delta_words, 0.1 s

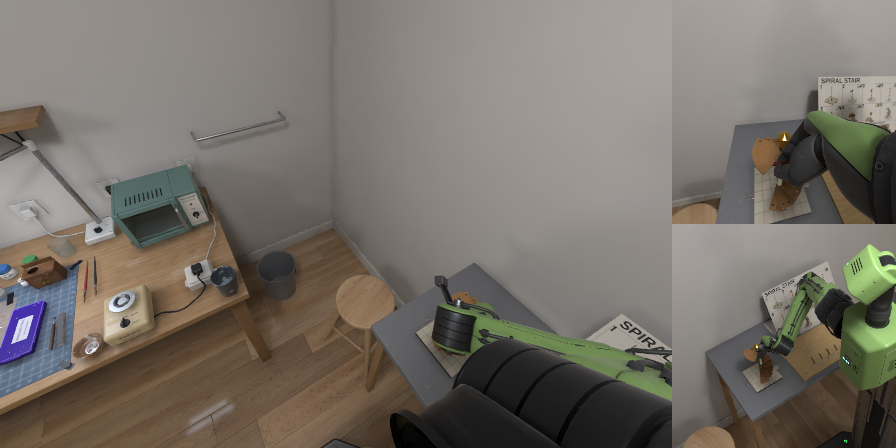R 303 628 308, -3 88 48, 100 1 4, 0, tips 16 38 124, 17 54 126, 6 44 67, -10 42 60. Base. Head -29 46. Camera 868, 0 72 70, 100 0 0

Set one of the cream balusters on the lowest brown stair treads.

R down 15 open 1t501505499i501495498m500500500r500500500 B500500500
